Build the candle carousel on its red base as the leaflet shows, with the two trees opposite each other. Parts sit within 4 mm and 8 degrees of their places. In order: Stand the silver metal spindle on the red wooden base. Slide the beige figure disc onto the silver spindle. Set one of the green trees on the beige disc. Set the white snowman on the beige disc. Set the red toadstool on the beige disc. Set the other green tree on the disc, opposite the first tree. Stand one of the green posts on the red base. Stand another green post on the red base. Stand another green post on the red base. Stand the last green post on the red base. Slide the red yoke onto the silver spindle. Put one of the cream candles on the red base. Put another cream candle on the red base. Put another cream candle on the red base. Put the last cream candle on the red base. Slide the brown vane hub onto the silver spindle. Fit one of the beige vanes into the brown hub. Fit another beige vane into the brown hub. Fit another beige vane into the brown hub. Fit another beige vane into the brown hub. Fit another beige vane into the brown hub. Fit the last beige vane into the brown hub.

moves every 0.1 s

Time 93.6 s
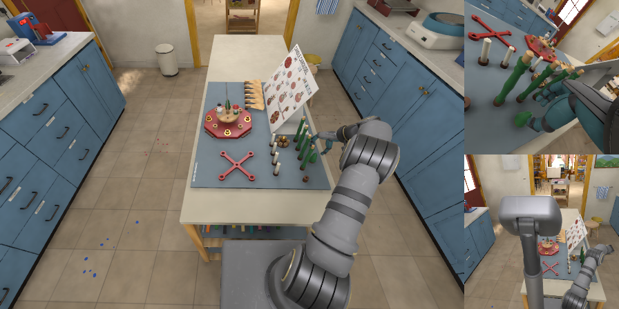C551 R590658384492599493437500577033t513516605i520562605m505562605e570579312 E500552

R499521499t500503500i500497500m500497500
R499529499t500505500i500495500m500495500
R500529499
R500520500t500505500i500495500m500495500
Rt500504500i500495500m500495500
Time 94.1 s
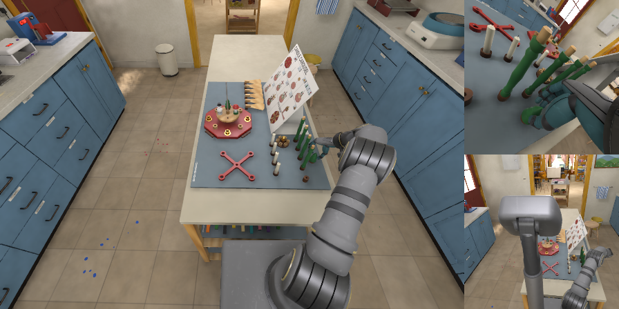C551 R590666383492599493437500577025t513521605i520558605m505558605e571583313 E500552

Rt500504500i500495500m500495500
Rt500504500i500495500m500495500
Rt500504500i500495500m500495500
Rt500505500i500495500m500495500
R500498500t500500499i500495500m500500499
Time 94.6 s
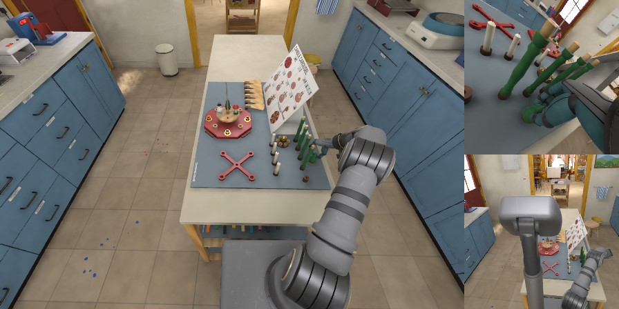C551 R590667383492599493437500577013t513525605i520550606m505552606e571584314 E500552

R500491499t500503499i500499500m500498499
R500482499t500507498i499498499m500497498
R502472496t501511497i499497498m500495498
R504466491t501508498m500496499
R506461480t501508498
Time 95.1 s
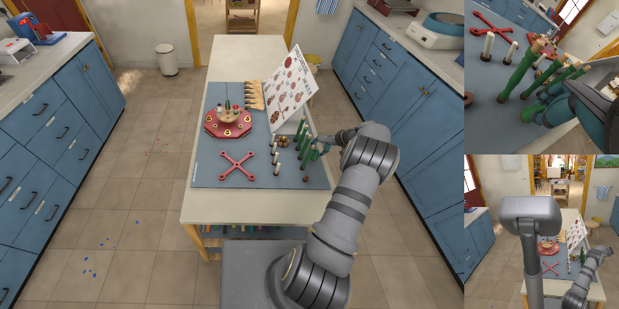C551 R591661382492599493437500577011t513526604i520549605m505551605e570580312 E500552

R507457468m500495498
R504455457t500508498i499496499e487457471
R500456450t500510498m500494498
R496457447t501511497i499495498
R495460448m500494497
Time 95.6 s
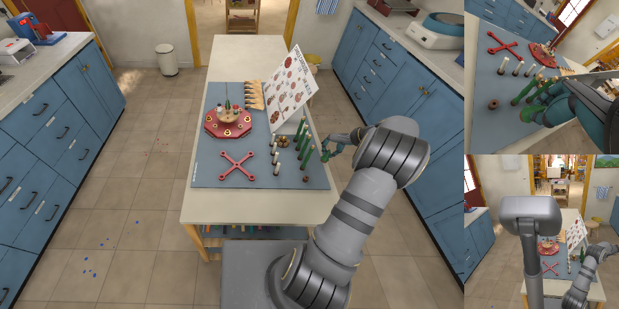C551 R592644367492600494437500578011t513527605i520549605m506551606e566564301 E500552

R495465454m499493497
R495473463i499495499
R496482477
R498491488
hold
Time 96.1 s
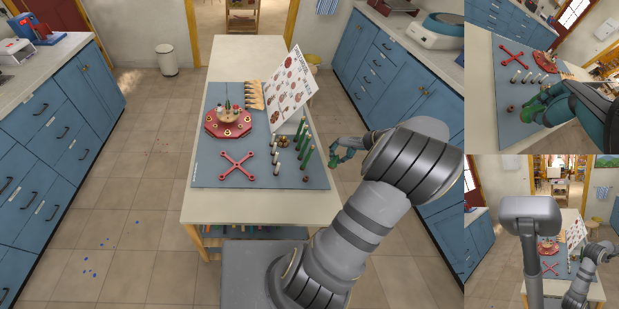C551 R590634354492599494437500577010t513527604i520549605m505551605e561555291 E500552

hold
hold
hold
B499505500
B497514500
B495526499
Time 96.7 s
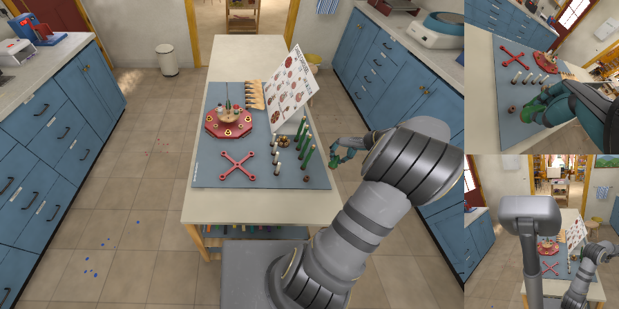C551 R589634353492599493437500577010t513527604i520549605m505551605e559555290 E500552

B494536499
B492545498
B490553498
B489561498
B488566498
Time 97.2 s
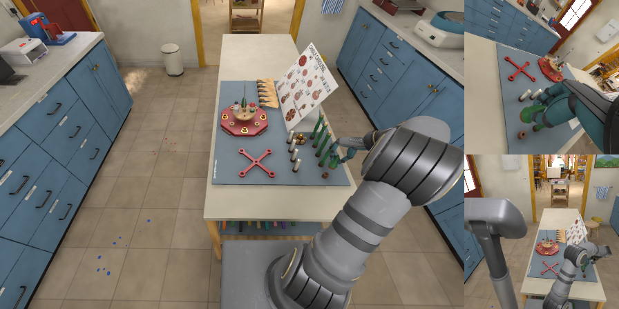C551 R588633357492599493437500578010t513527604i520549605m505551605e558554294 E500552

B487569498
B487571498
B487571497
B488569497
B488565498
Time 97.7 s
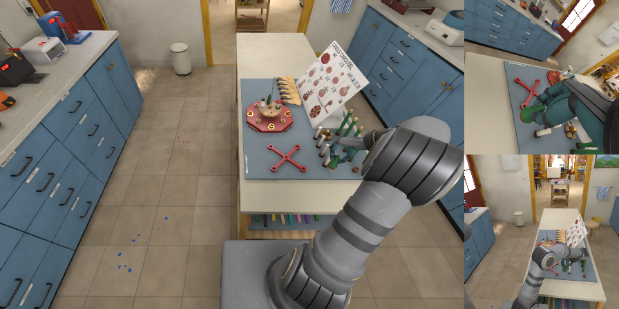C552 R590635350492599493438500578010t513527604i520549605m505551605e559556288 E500552

B489560498
B490554498
B492546499
B493536499
B495525499
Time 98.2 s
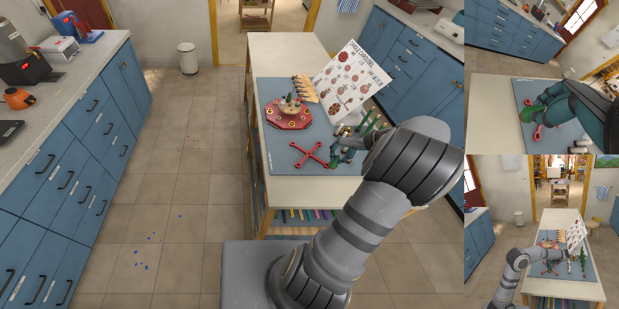C552 R587634351492599493437500578010t513527604i520549605m505551605e558556288 E500552

Rt500510497m500493496 B497514499
B499506499
B500504495
B500507488
B500511480
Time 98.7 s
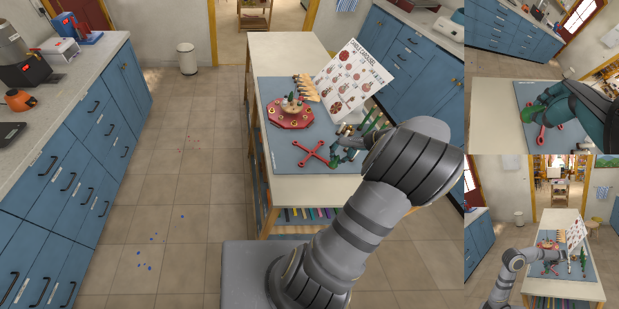C552 R591631351492599493437500578010t513527604i520549605m505551605e561552288 E500552

B501515473
B501519466
B501524460
B501528453
B501531447
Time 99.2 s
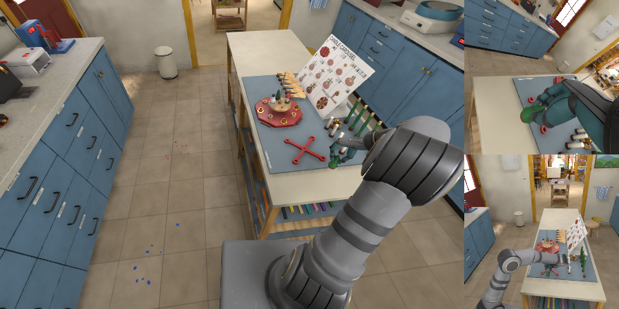C551 R589634352492599493438500579010t513527604i520549605m505550605e558555290 E500552

B502534441
B502537436
B503540430
B503543426
B503546422
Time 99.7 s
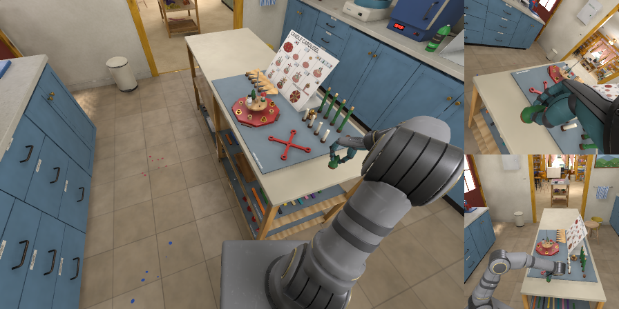C552 R587634348491599494439500580010t513527604i520549605m505550605e555556286 E500552

B503547419
B504549416
B504550413
B504551411
B504552410
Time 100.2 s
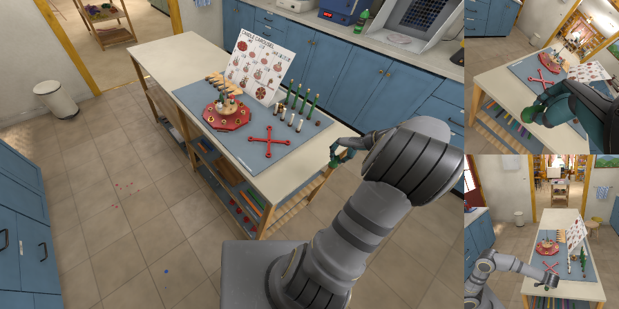C552 R590635349492599494440500580010t513527604i520549605m505550605e558556288 E500552

B504553410
B504553410
B505552410
B505551411
B504550413
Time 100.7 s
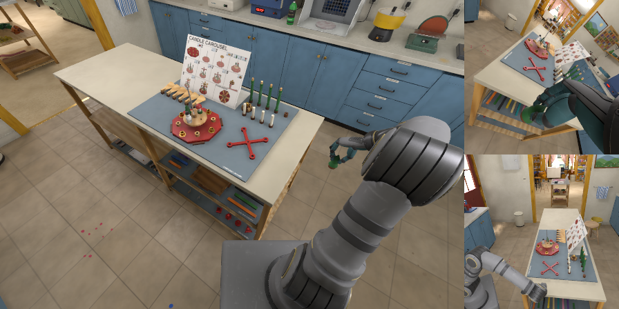C551 R593632353492599494440500580010t513527604i520549605m505550605e561553291 E500552

B503549416
B503547419
B504545422
B503543426
B503541430
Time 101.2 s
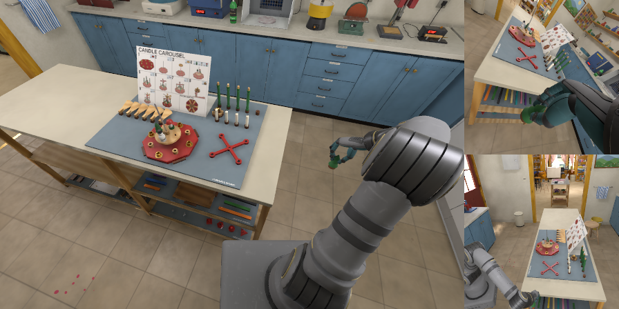C551 R591635350491599494440500580010t513527604i520549605m505550605e559556288 E500552

B502538435
B502535440
B501531446
B501527453
B501524459
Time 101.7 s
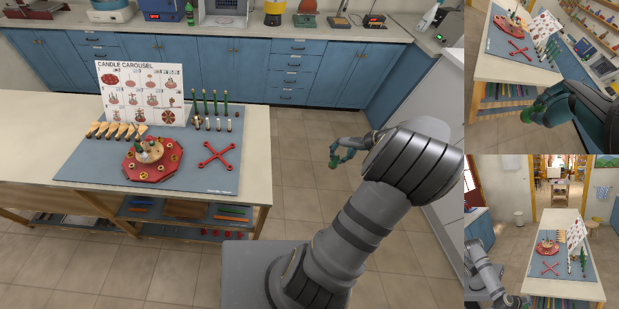C551 R594634353492599493438500579010t513527604i520549605m505550605e563555290 E500552

B501520466
B501516472
B500512480
B500508487
B500504494
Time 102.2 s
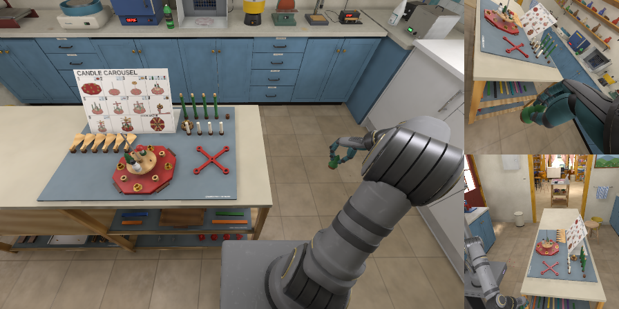C552 R586634353492599493437500578010t513527604i520549605m505551605e556555291 E500552

B501505498
B502513500
B504524500
B506536500
B508546500
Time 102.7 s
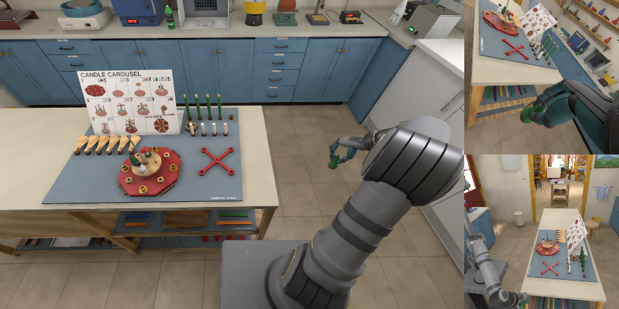C552 R592639349492599493437500578010t513527604i520549605m505551605e559560287 E500552

B509554500
B510560500
B511565500
B512569500
B512571499
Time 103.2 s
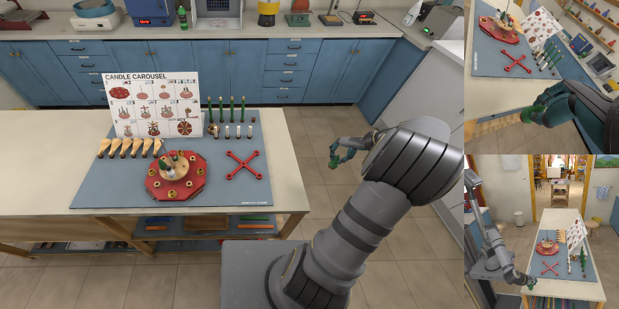C552 R586634350492599493437500577010t513527604i520549605m505551605e556555287 E500552

B511571499
B511568499
B511563500
B510558500
B508551500
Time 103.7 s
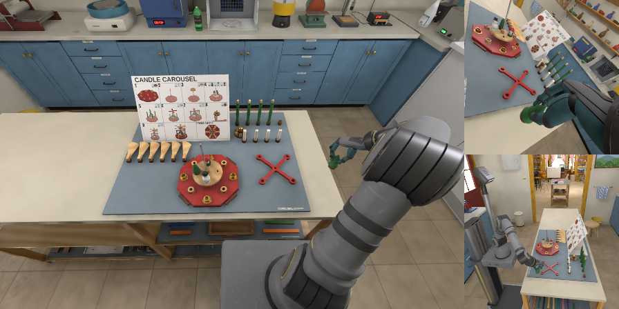C552 R589633351492599493438500579010t513527604i520549605m505551605e559554289 E500552

B507542500
B505531500
B504520500
B502509500
hold
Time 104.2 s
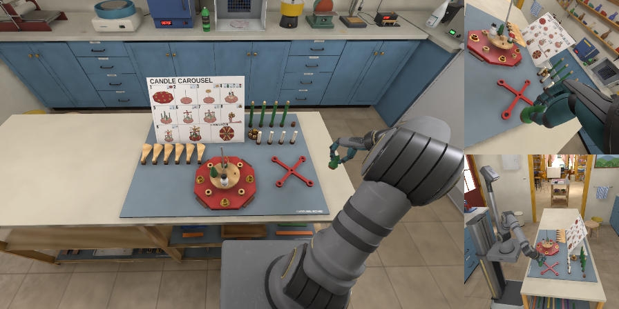C552 R591634352492599493437500578010t513527604i520549605m505551605e562555289 E500552

hold
hold
hold
hold
B507498503
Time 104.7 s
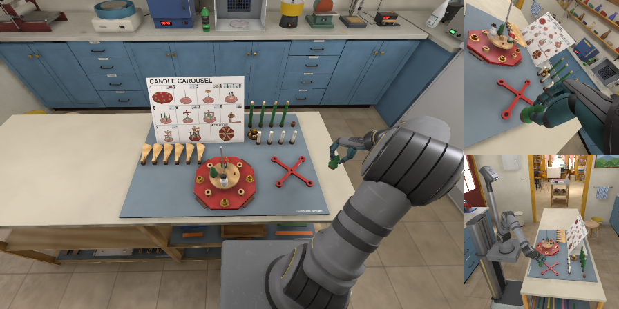C552 R590630348492599493437500578010t513527604i520549605m505551605e560552286 E500552

B516496506
B521494508
B515496506
hold
hold
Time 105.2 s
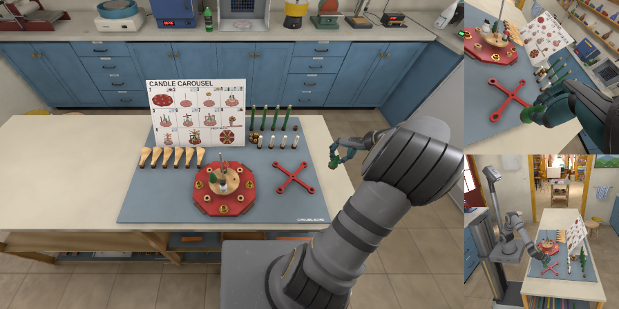C551 R590635352492599493436500577010t513527604i520549605m505551605e561556289 E500552

hold
hold
hold
hold
R488501500500496500500
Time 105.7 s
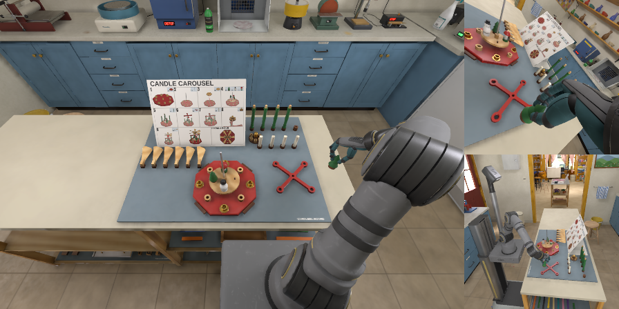C552 R593635353492599493437500578010t513527604i520549605m505551605e563556291 E500552

R474502499501492500500
R455504499502487500500
R441504498503483499500
R431505498503480499500
R427505497503479499500
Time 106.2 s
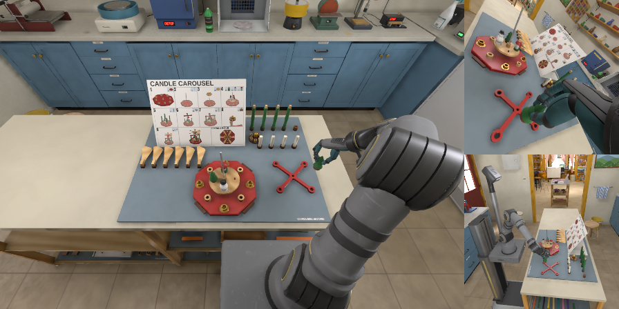C552 R577636353494600495425499567010t513527604i520549605m505551605e557553288 E500552

R426505497503479500500
R426505496503479500500
R426503496503479500500
R426502496503479500500i499494497
R427502496504479500500
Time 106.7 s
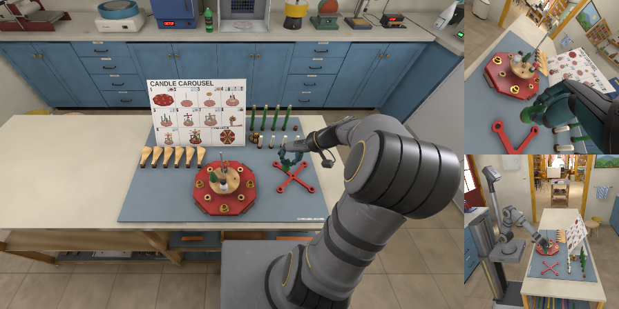C552 R548638352496600497410497543010t513527604i520549605m505551605e550550284 E500552

R427503496504479500500
R427505496504479500500
R427508497503479500500
R429513497503479500500
R434518497503480500500
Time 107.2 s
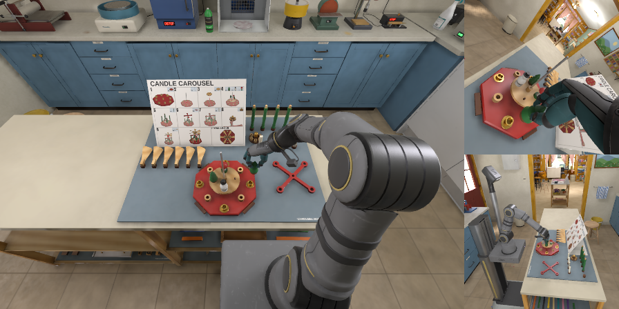C552 R519640351497600501401497515010t512526604i520548604m505551605e545550285 E500552

R448523497503482500500
R464525498503486500500
R481519498
R491511499i499496499
hold
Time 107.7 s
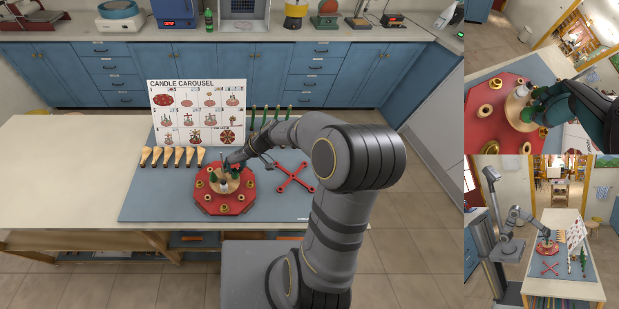C552 R505648350497600504400497498010t512526604i520548605m505551605e543553292 E500552

hold
R500500500
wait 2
R501503500501499499500
R501507500502499498500
R501509500503499498500
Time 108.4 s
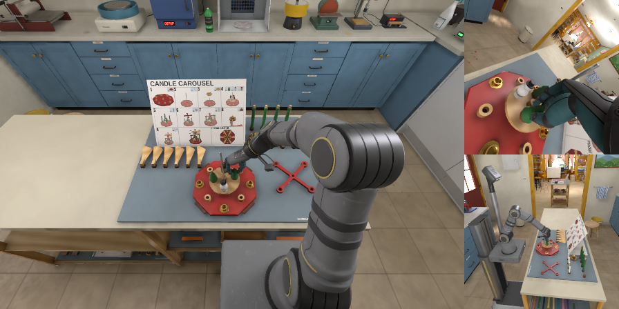C552 R505649350497600504400497497010t513526604i520548605m505551605e543553293 E500552

R500510500
R500509499
R500509499
R500506498500500500500
R500504499
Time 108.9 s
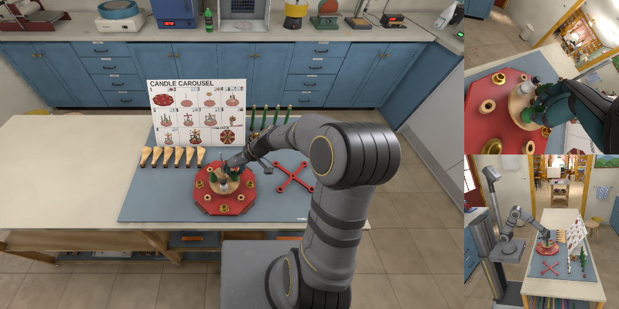C552 R505653350498600506400498497010t513526604i520548605m505550605e543554294 E500552

hold
hold
hold
Rt501505499i499498499m500497499
Rt500499500i500499500m500499500
Ri500501500m500501500
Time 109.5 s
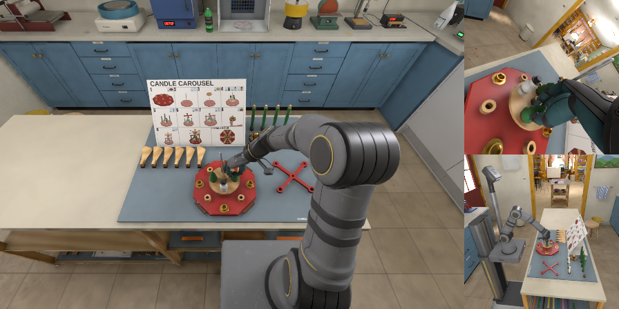C552 R505653350498600506400498497011t513525605i520549605m504550605e543554294 E500552

Rt500499500i500502500m500502500
Rt500499500i500503500m500504500
Rt500498500i500503500m500504500
Rt500493499i500509500m501510500
Rt500494499m501512500
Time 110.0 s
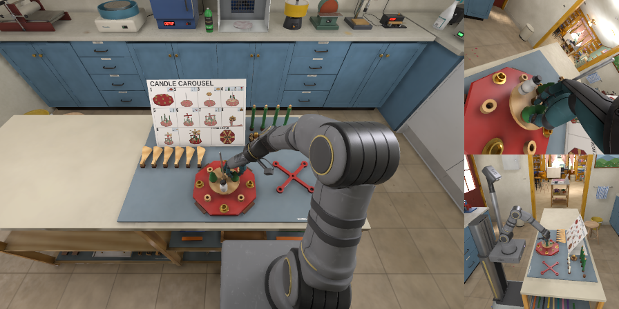C552 R505653350498600506400498497018t512522605i520553605m504552604e543554294 E500552

Rt500496500m502513501
Rt500499500m502511501
Rm502510501
R497499498m502509501
hold
hold
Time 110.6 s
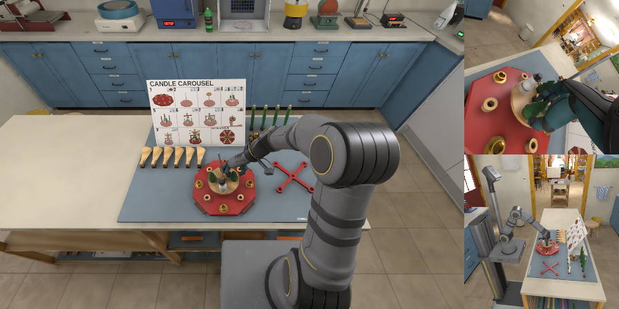C552 R505654350497600506400498498029t512519604i520559605m506561605e543554294 E500552

hold
R497486498
R497473498
R497460498m501505500
R499455498m501502500
